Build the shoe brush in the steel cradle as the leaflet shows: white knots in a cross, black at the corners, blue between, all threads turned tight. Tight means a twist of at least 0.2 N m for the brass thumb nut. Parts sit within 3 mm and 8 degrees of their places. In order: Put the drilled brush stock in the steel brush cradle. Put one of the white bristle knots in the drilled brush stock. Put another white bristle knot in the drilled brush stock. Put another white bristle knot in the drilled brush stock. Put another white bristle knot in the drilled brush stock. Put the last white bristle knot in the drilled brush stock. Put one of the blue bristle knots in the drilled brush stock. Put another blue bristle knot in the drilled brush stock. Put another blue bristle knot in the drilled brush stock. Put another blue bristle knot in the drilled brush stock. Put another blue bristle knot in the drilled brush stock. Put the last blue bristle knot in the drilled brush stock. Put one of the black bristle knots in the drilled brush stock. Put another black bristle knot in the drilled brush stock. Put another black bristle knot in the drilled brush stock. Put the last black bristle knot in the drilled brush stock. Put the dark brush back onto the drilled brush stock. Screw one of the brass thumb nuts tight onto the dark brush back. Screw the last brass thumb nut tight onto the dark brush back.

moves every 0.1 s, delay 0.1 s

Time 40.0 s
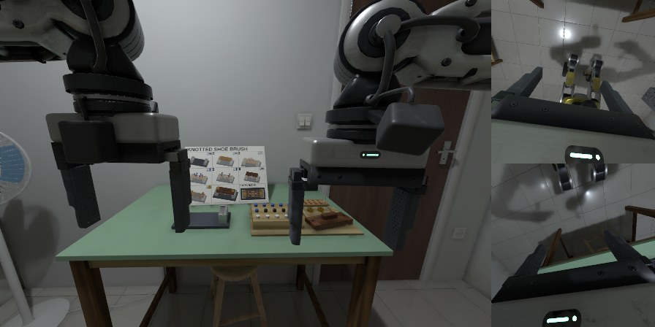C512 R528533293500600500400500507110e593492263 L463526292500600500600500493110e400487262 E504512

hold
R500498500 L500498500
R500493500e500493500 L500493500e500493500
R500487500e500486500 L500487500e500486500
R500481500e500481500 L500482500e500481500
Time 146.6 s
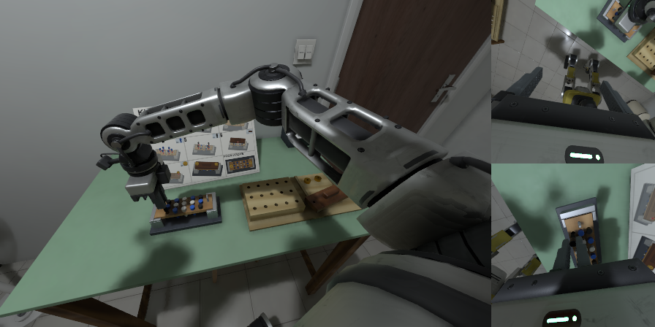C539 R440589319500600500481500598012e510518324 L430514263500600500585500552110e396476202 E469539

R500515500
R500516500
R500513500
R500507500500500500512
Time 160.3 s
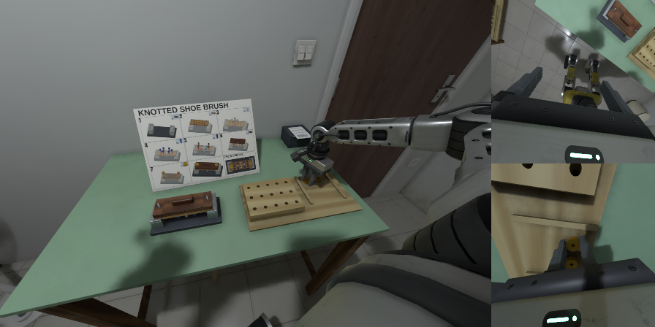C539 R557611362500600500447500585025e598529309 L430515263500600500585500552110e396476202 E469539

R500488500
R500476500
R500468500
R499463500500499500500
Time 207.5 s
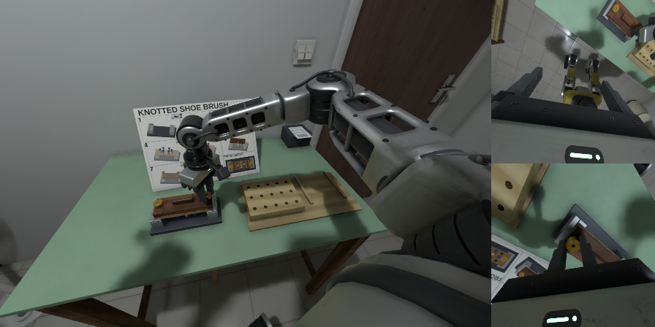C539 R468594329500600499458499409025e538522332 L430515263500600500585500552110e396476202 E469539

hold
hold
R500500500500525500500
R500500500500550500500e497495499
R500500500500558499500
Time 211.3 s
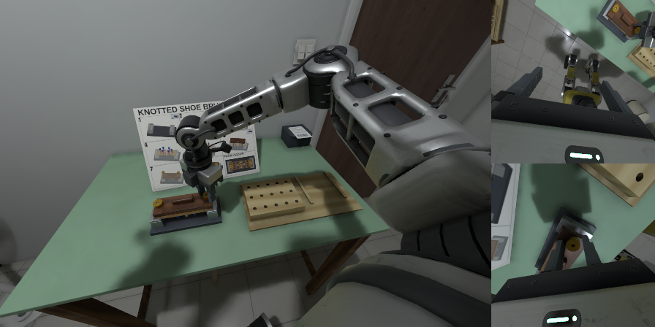C539 R468595329500600500587500451034e535513331 L430514263500600500585500552110e396476202 E469539

R500500500500441500500e501503501
R500500500500441500500
R500500500500441500500
R500500500500441500500
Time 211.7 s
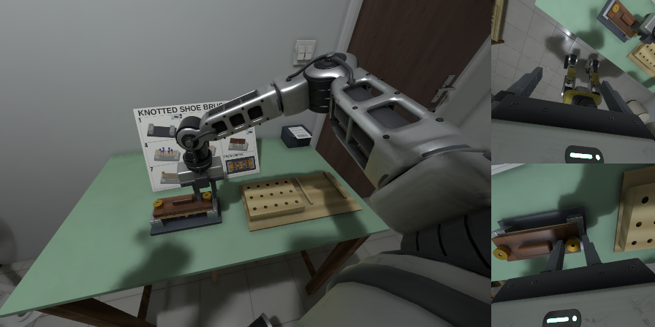C539 R468595329500600500593500538034e535515331 L430515263500600500585500552110e396476202 E469539

R500500500500441500500
R500500500500441500500
R500500500500441500500e500501500
R500500500500441500500
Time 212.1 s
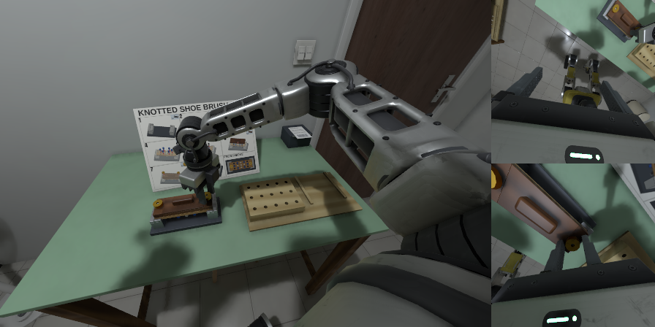C539 R468595329500600500528500596034e537518332 L430515263500600500585500552110e396476202 E469539

R500500500500441500500
R500500500500441500500
R500500500500441500500
R500500500500441500500e500500500
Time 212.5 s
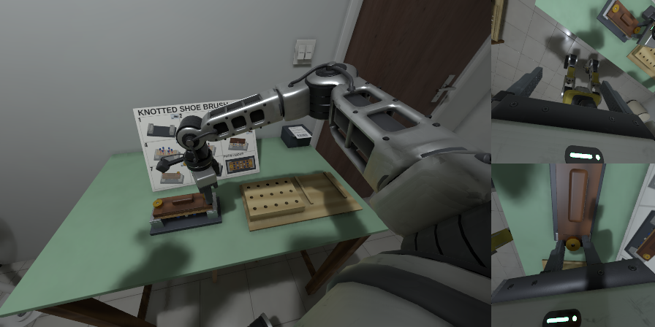C539 R468595329500600500443500582034e537519332 L430515263500600500585500552110e396476202 E469539

R500500500500441500500
R500500500500441500500
R500500500500442500500
R500500500500442500500
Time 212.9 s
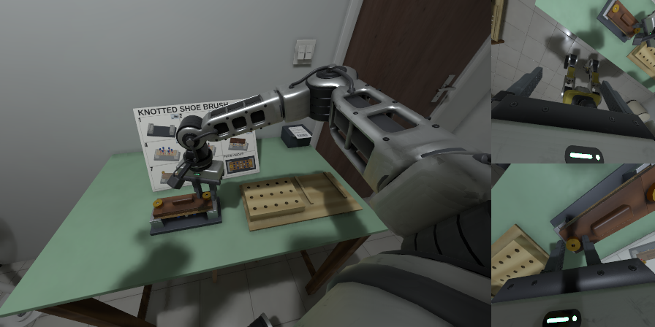C539 R468595329500600500400500506034e537520332 L430515263500600500585500552110e396476202 E469539

R500500500500441500500
R500500500500441500500e499500500
R500500500500444500500
R500500500500459500500
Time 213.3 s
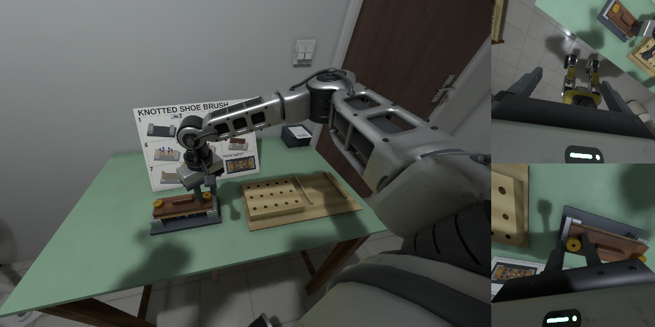C539 R468595329500600500432499427034e538521332 L430515263500600500585500552110e396476202 E469539

R500501500500477500466
R500500500501490500500
hold
hold
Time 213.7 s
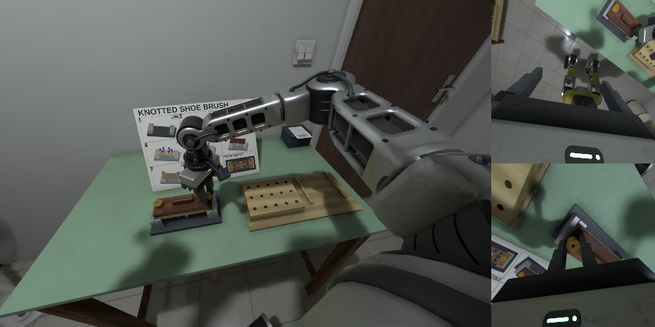C539 R468595329500600500459500409025e538522332 L430515263500600500585500552110e396476202 E469539

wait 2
R500500500500525499500
R500500500500550500500
R500500501500558500500e498495499
R500500501500559500500
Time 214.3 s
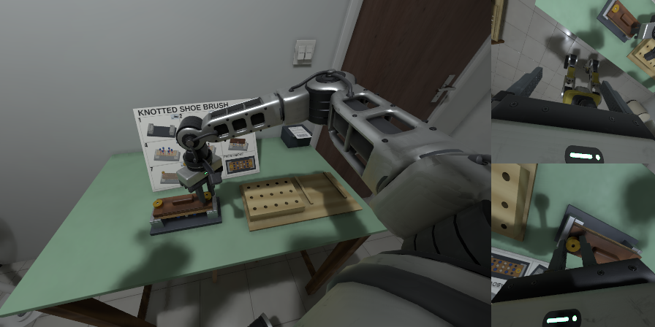C539 R468595329500600500428500430025e538522332 L430515263500600500585500552110e396476202 E469539

R500500500500559500500
R500500500500559500500
R500500500500559500500
R500500500500559500500e500496500
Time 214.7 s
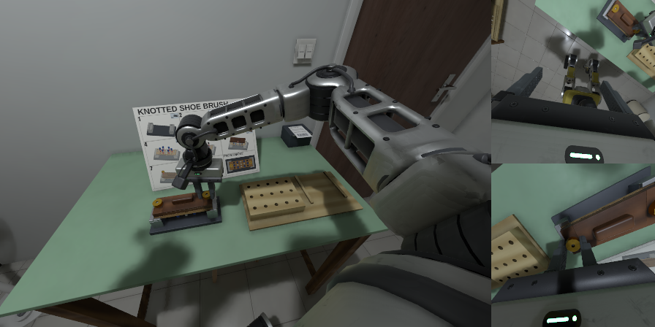C539 R468594329500600500400500501025e537520332 L430514263500600500585500552110e396476202 E469539

R501500500500559500500
R501500500500559500500
R501500500500559500500e499495499
R501500500500559500500
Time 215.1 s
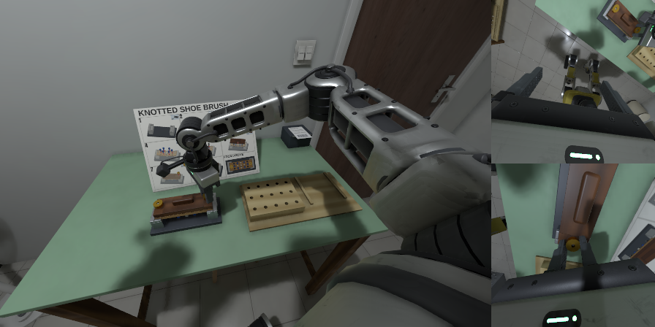C539 R468595329500600500448500585025e537520332 L430515263500600500585500552110e396476202 E469539

R501500500500559500500
R501500500500559500500
R501500500500559500500e498494499
R501500500500559500500
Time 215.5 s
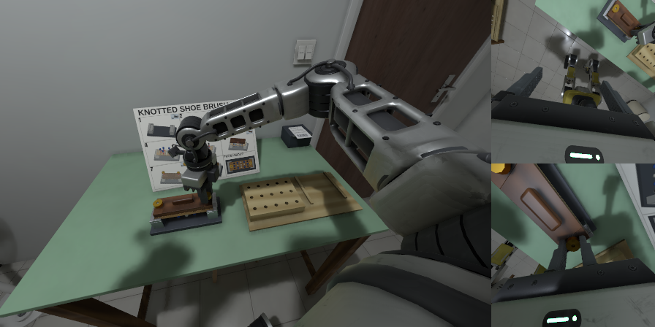C539 R468595329500600500534500594025e536518332 L430515263500600500585500552110e396476202 E469539

R501500500500559500500
R501500500500559500500
R501500500500559500500e499495499
R500500499500559500500
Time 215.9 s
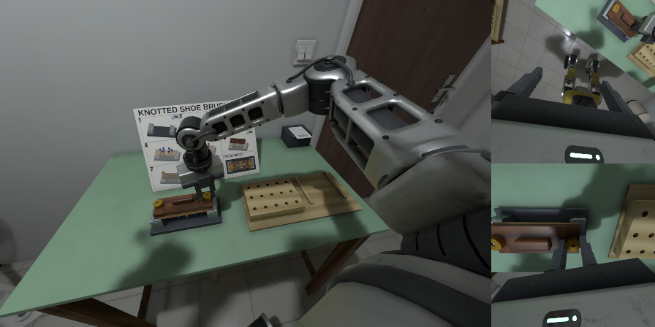C539 R468595329500600500595500532025e536516331 L430515263500600500585500552110e396476202 E469539

R500500499500559500500
R500500500500559500500e498492498
R500500500500559500500
R500500500500556500500
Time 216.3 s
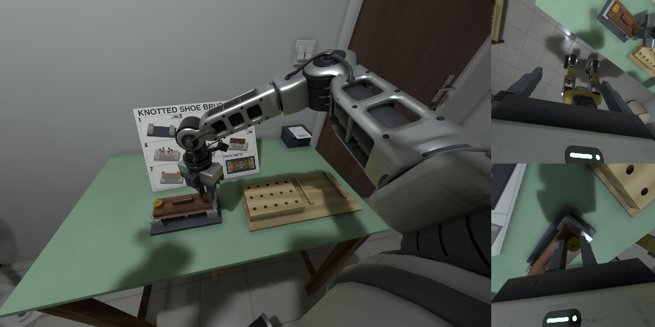C539 R468595329500600500584500446025e535513331 L430515263500600500585500552110e396476202 E469539

R500500500500541500500
R500500500500523500510
R500500500500510500509
hold
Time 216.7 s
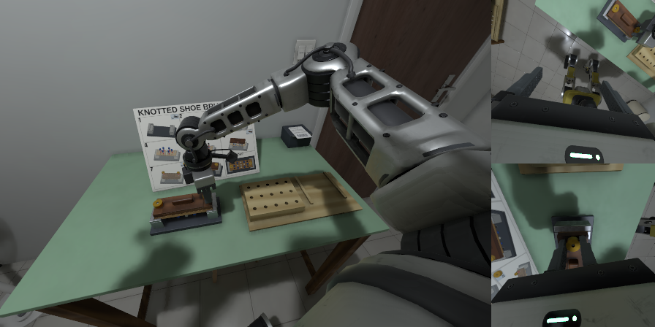C539 R468595329500600500537500407025e534512330 L430515263500600500585500552110e396476202 E469539

hold
hold
hold
hold
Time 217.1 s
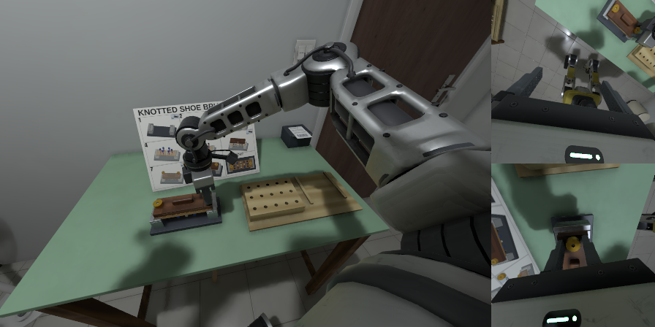C539 R468595329500600500535500406034e534511330 L430515263500600500585500552110e396476202 E469539

hold
R500500500500475500500
R500500500500450500500
R500500500500442500500
R500500500500442500500e502503501
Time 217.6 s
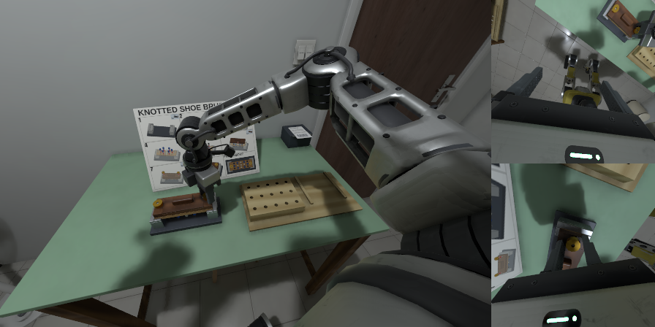C539 R468595329500600500574500433034e535513331 L430515263500600500585500552110e396476202 E469539

R500500500500441500500
R500500500500441500500
R500500500500441500500
R500500500500441500500
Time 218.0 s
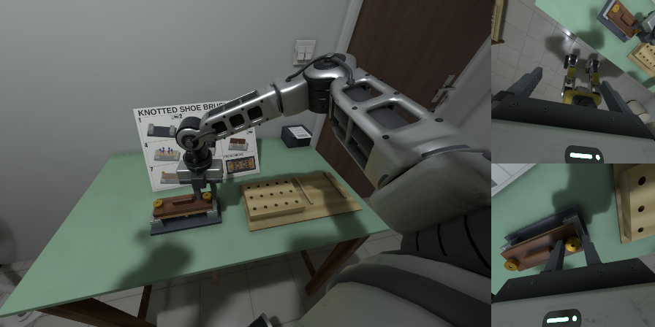C539 R468595329500600500599500516034e535515331 L430515263500600500585500552110e396476202 E469539

R500500500500441500500e501501500
R500499500500441500500
R500499500500441500500
R500500500500441500500
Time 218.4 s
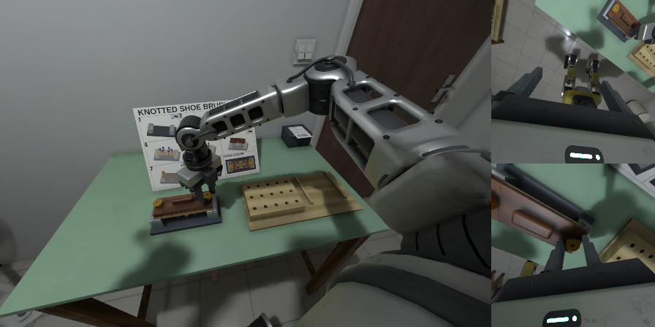C539 R468595329500600500558499581034e536516331 L430514263500600500585500552110e396476202 E469539

R500501500500441500500
R500501500500441500500
R500500500500441500500e500500500
R500499500500441500500
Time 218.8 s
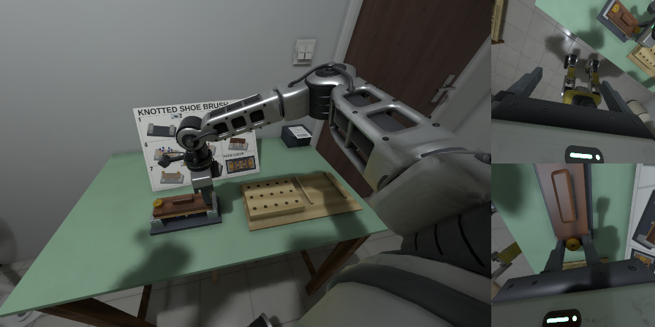C539 R468595329500600500462500593034e537519332 L430514263500600500585500552110e396476202 E469539

R500500500500441500500
R500501500500441500500
R500500500500441500500
R500500500500442500500
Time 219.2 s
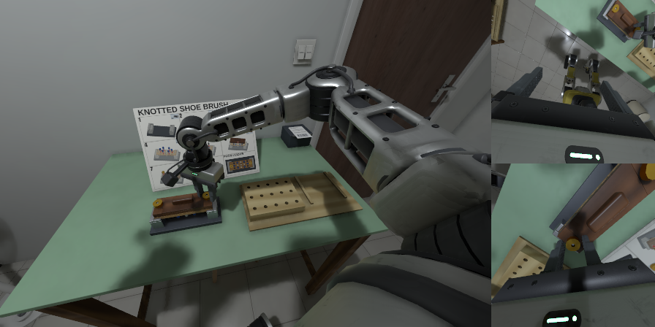C539 R468595329499600500404499528034e537520332 L430514263500600500585500552110e396476202 E469539

R500500500500442500500e499500500
R500500500500441499500
R500500500500441500500
R500500500500444500500
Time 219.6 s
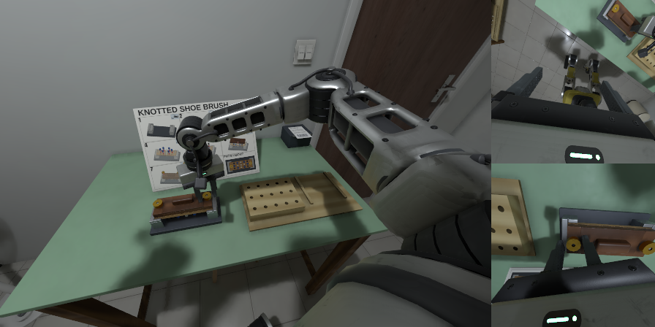C539 R468595329500600500418500443034e538521332 L430515263500600500585500552110e396476202 E469539

R500500500500459500500
R500500500500477500466
R500500500500490500500
hold
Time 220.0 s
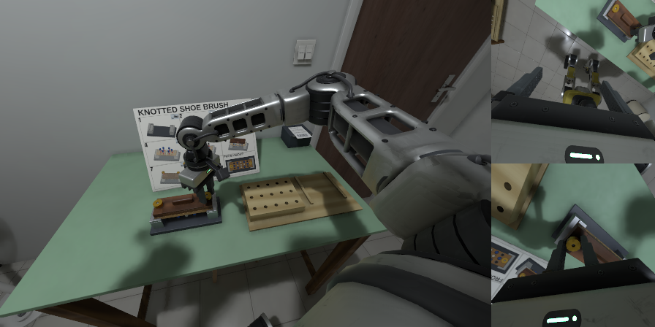C539 R468595329500600500456499410029e538522332 L430515263500600500585500552110e396476202 E469539

hold
hold
hold
R500500500500525500500e499497500
R500500500500550500500
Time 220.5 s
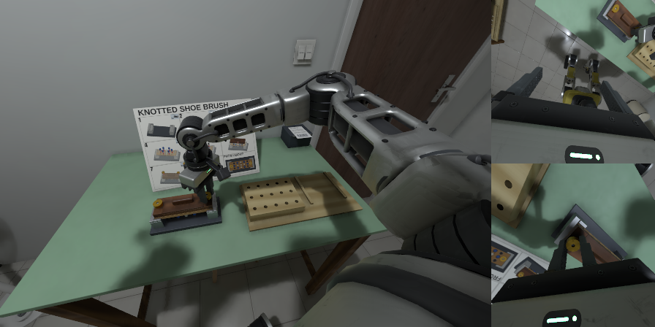C539 R468595329500600500454500411024e538523332 L430515263500600500585500552110e396476202 E469539

R500500500500558500500
R500500500500559500500e499495499
R500500500500559500500
R500500500500559500500
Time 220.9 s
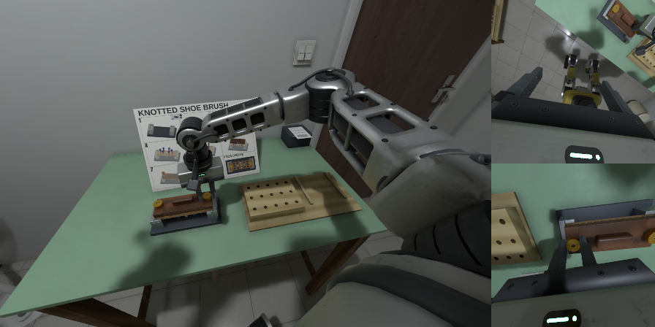C539 R468595329500600500402500479024e537521332 L430515263500600500585500552110e396476202 E469539

R500500501500559500500
R500500501500559500500
R500500500500559500500e498494499
R501500500500559500500
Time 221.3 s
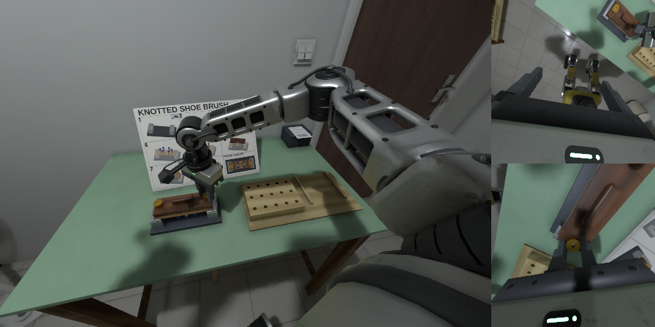C539 R468595329500600500422500563024e537520332 L430514263500600500585500552110e396476202 E469539

R501500500500559500500
R501500500500559500500
R501500500500559500500
R501500500500559500500e499494499
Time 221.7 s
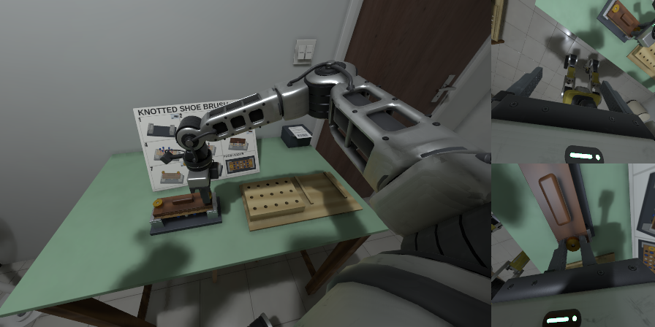C539 R468595329500600500490500599024e537518332 L430514263500600500585500552110e396476202 E469539

R501500500500559500500
R501500500500559500500
R501500500500559500500
R501500500500559500500
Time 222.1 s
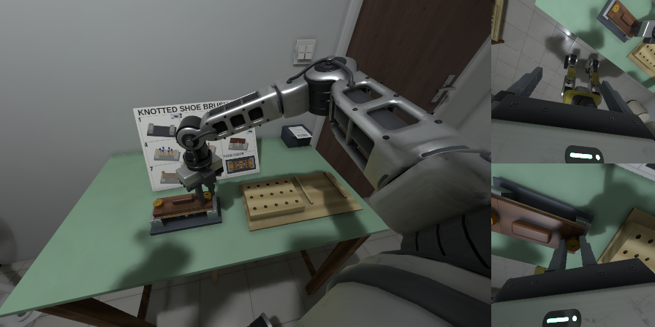C539 R468595329500600500571500570024e536516331 L430514263500600500585500552110e396476202 E469539

R501500499500559500500e499494499
R501500499500559500500
R500500499500559500500
R500500500500559500500e497493498
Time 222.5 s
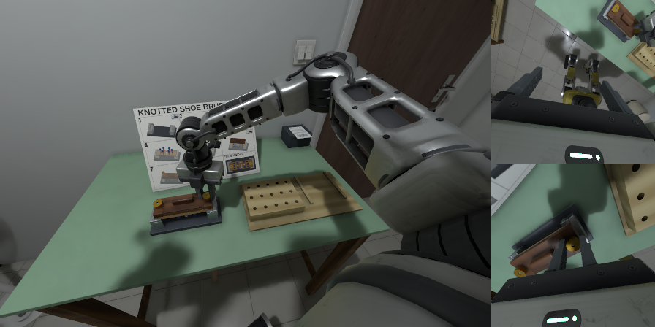C539 R468595329500600500599500488024e535515331 L430515263500600500585500552110e396476202 E469539

R500500500500559500500
R500500500500556500500
R500500500500541500500
R500500500500523500510
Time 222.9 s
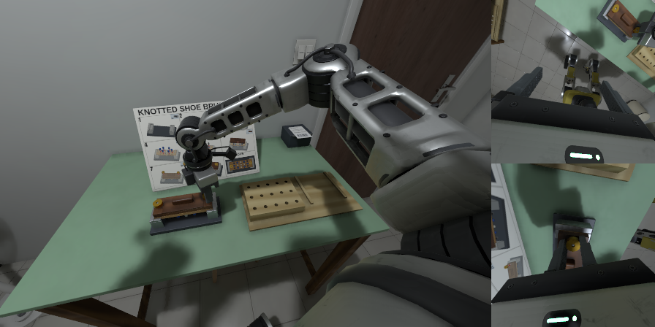C539 R468595329500600500548500412024e534512330 L430514263500600500585500552110e396476202 E469539

R500500500500510500500
hold
hold
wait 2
R500500500500475500500
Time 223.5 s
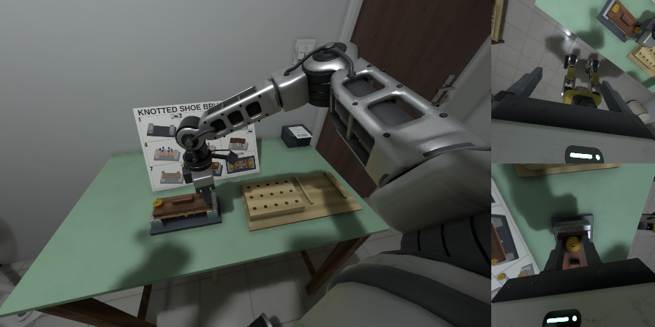C539 R468595329500600500535500406034e534511330 L430514263500600500585500552110e396476202 E469539

R500500500500450500500
R500500500500442500500e502503501
R500500500500441500500
R500500500500441500500
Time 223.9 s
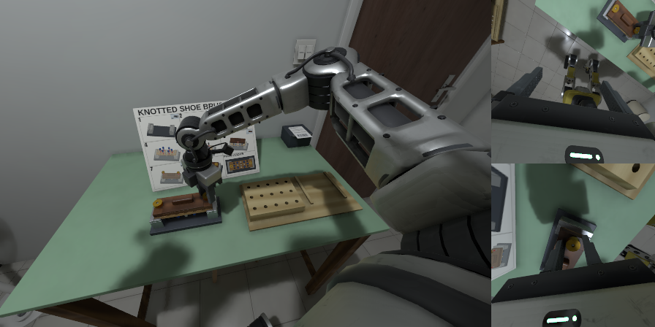C539 R468595329500600500581500442034e535513331 L430514263500600500585500552110e396476202 E469539

R500500500500441500500
R500500500500441500500
R500500500500441500500
R500500500500441500500e502503501
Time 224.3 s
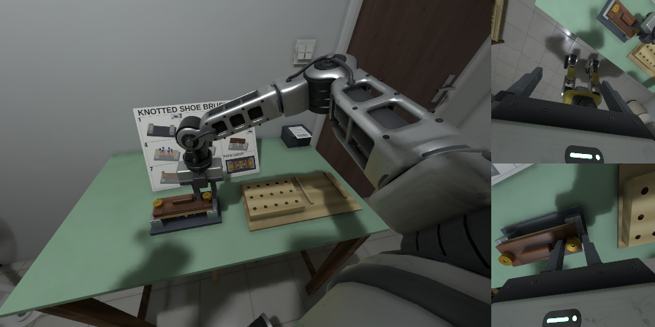C539 R468595329500600500596500527034e536516331 L430515263500600500585500552110e396476202 E469539

R500500500500441500500
R500500500500441500500
R500500500500441500500
R500500500500441500500e501501500
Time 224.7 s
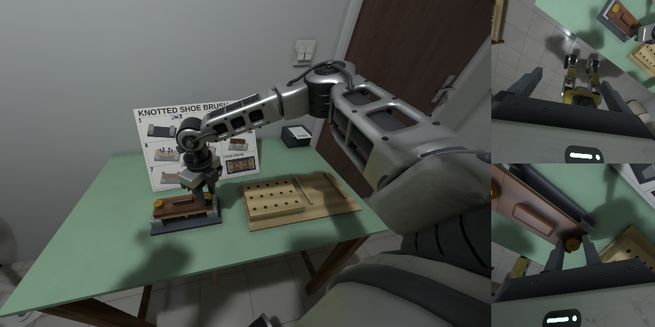C539 R468596329500600500549500587034e536518332 L430515263500600500585500552110e396476202 E469539

R500500500500442500500
R500500500500442500500
R500500500500441500500
R500500500500441500500
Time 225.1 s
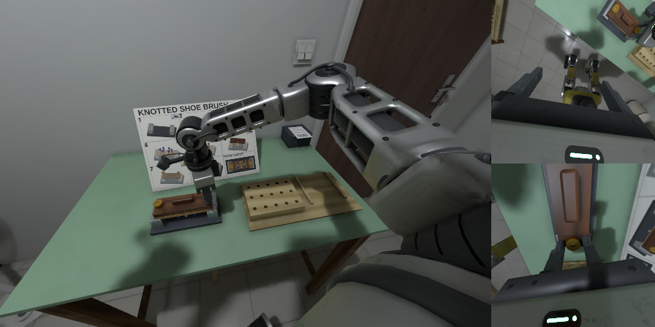C539 R468595329500600500453500588034e537519332 L430515263500600500585500552110e396476202 E469539

R500500500500441500500e500501500
R500500500500441500500
R500500500500443500500
R500500500500451500500
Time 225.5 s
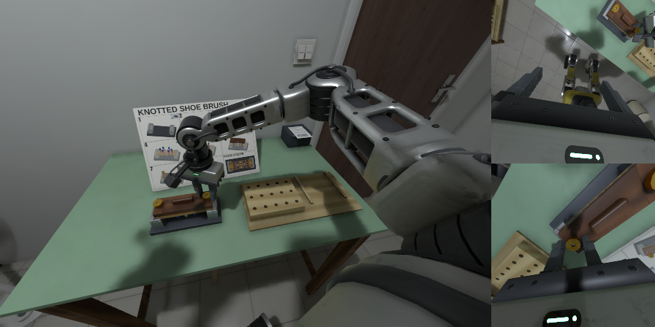C539 R468595329499600500402499518034e537520332 L430514263500600500585500552110e396476202 E469539

R500500500500462500466
R500500500500479500500
hold
hold
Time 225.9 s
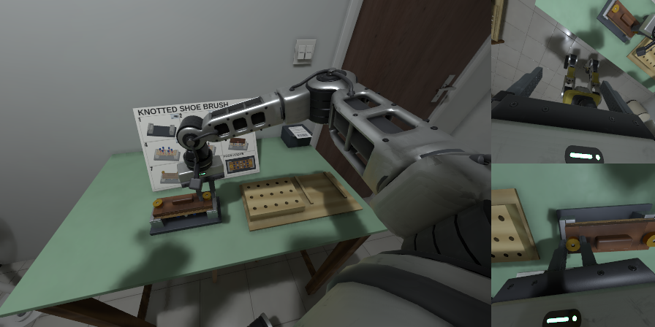C539 R468595329499600500407499462024e538521332 L430514263500600500585500552110e396476202 E469539

R500500500500500500500
hold
hold
R500500501500525500500e500497500
R500500501500550500500
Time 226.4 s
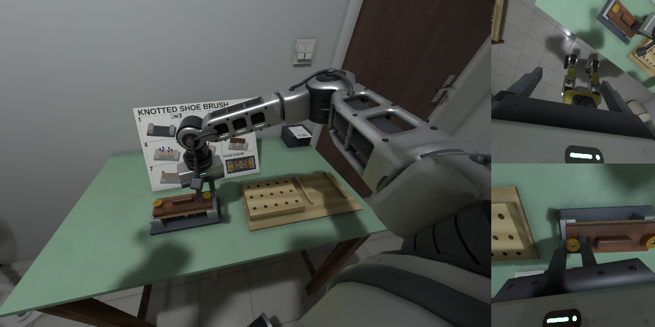C539 R468595329500600500408500461024e538521332 L430514263500600500585500552110e396476202 E469539

R500500500500558500500
R500500500500559500500e499495499
R500500500500559500500
R500500500500559500500
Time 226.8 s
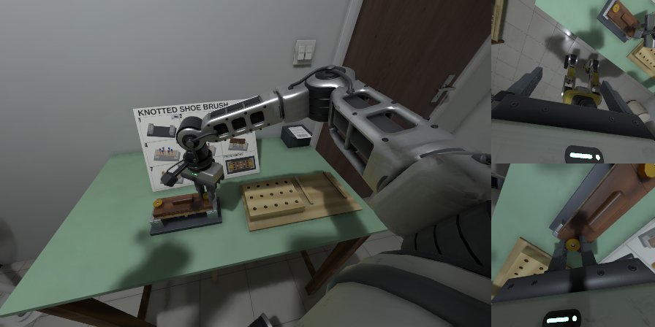C539 R468595329500600500414500551024e537520332 L430515263500600500585500552110e396476202 E469539

R500500500500559500500
R500500500500559500500e498494499
R500500500500559500500
R500500500500559500500
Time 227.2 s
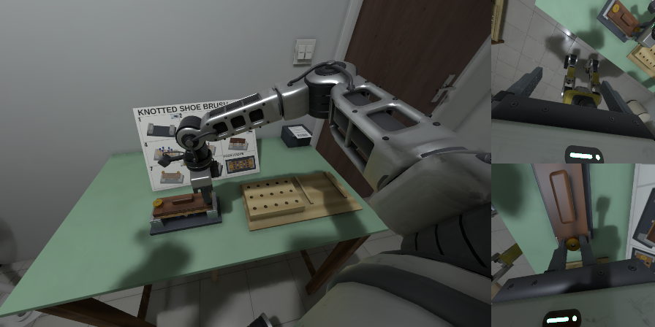C539 R468595329500600500475500597024e537518332 L430514263500600500585500552110e396476202 E469539

R500500500500559500500
R500500500500559500500
R500500500500559500500e499494499
R500500500500559501500
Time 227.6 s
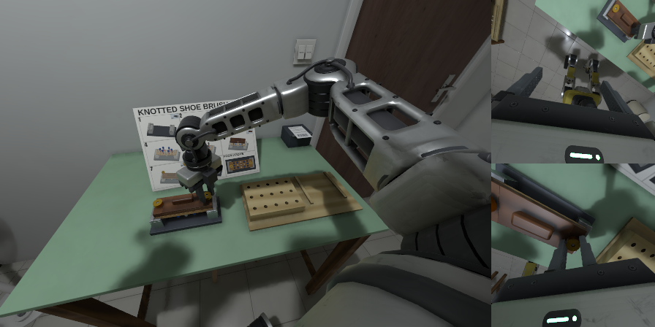C539 R468595329500600500560500580024e536517332 L430514263500600500585500552110e396476202 E469539

R500500500500559500500
R500500500500558500500
R501500500500553500500
R501500500500545500500e499494499
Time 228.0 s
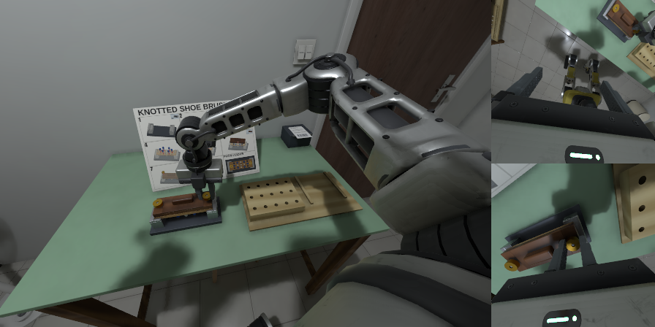C539 R468595329500600500600500504024e535515331 L430514263500600500585500552110e396476202 E469539

R500500500500528500500
R500500500500511500500
hold
hold
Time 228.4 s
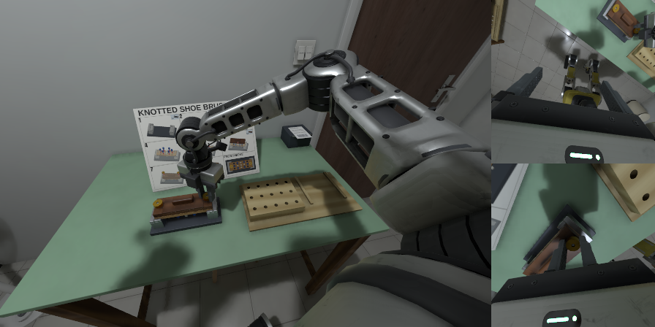C539 R468595329500600500593500462025e535514331 L430515263500600500585500552110e396476202 E469539

R501500500500512500500
R501500500500522500500
R500500500500516500500
R500500500500506500500
